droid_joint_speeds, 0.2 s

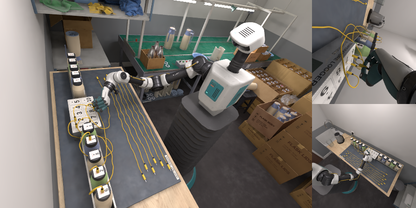R joints 30 32 86 76 -60 -119, 653 -328 166, 92 -1 -40, 1 100 0, 0, tips 18 37 106, 18 58 108, 7 45 62, -10 43 56, -22 42 50. Torso joints 427. Base. Camera 844 302 870, -54 -49 -68, -79 57 21

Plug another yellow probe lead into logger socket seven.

[0.38, -0.20, -0.58, 0.03, -0.16, -0.42, 1.00, 0.004, 0.015, -0.010, 0.005, -0.012, -0.010, 0.000, 0.000, 0.000, 0.000, 0.000, 0.000, 0.000, 0.000, 0.000, 0.000, 0.000, 0.000, 0.00]
